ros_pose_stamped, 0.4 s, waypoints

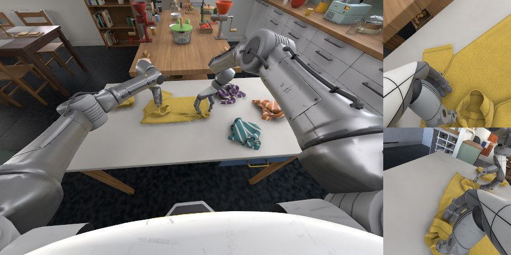R 677 -133 847, -26 0 -96, 1 100 0, 46, tips 13 20 134, 25 82 135, 7 82 135, -11 82 131. L 768 149 843, -43 0 -90, -90 1 43, 36, tips 14 -25 134, 25 -77 135, 6 -76 135, -12 -77 132. Base. Camera 133 -7 1411, 60 -5 -80, -9 -100 0
right_pose: {position: {x: 0.6773, y: -0.1326, z: 0.8472}, orientation: {x: -0.002, y: -0.991, z: -0.002, w: 0.133}}
right_gripper: {position: 0.0462}
right_thumb: {thumb_x: 0.0135, thumb_y: 0.0196, thumb_z: 0.1343}
right_index: {index_x: 0.0250, index_y: 0.0819, index_z: 0.1354}
right_middle: {middle_x: 0.0065, middle_y: 0.0821, middle_z: 0.1354}
right_ring: {ring_x: -0.0113, ring_y: 0.0823, ring_z: 0.1315}
left_pose: {position: {x: 0.7681, y: 0.1495, z: 0.8426}, orientation: {x: 0.687, y: -0.692, z: -0.157, w: 0.157}}
left_gripper: {position: 0.0355}
left_thumb: {thumb_x: 0.0143, thumb_y: -0.0248, thumb_z: 0.1340}
left_index: {index_x: 0.0247, index_y: -0.0768, index_z: 0.1350}
left_middle: {middle_x: 0.0062, middle_y: -0.0763, middle_z: 0.1348}
left_ring: {ring_x: -0.0115, ring_y: -0.0772, ring_z: 0.1316}
base: {forward: 0.0000, left: 0.0000, turn_left: 0.000}

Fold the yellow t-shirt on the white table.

right_pose: {position: {x: 0.6791, y: -0.1509, z: 0.9033}, orientation: {x: -0.087, y: -0.996, z: 0.001, w: 0.001}}
right_gripper: {position: 0.0477}
right_thumb: {thumb_x: 0.0130, thumb_y: 0.0187, thumb_z: 0.1343}
right_index: {index_x: 0.0250, index_y: 0.0826, index_z: 0.1353}
right_middle: {middle_x: 0.0065, middle_y: 0.0828, middle_z: 0.1354}
right_ring: {ring_x: -0.0112, ring_y: 0.0830, ring_z: 0.1315}
left_pose: {position: {x: 0.7808, y: 0.1635, z: 0.9024}, orientation: {x: 0.706, y: -0.708, z: 0.000, w: 0.003}}
left_gripper: {position: 0.0478}
left_thumb: {thumb_x: 0.0135, thumb_y: -0.0186, thumb_z: 0.1340}
left_index: {index_x: 0.0247, index_y: -0.0830, index_z: 0.1350}
left_middle: {middle_x: 0.0062, middle_y: -0.0829, middle_z: 0.1348}
left_ring: {ring_x: -0.0115, ring_y: -0.0834, ring_z: 0.1316}
base: {forward: -0.0001, left: -0.0002, turn_left: 0.000}
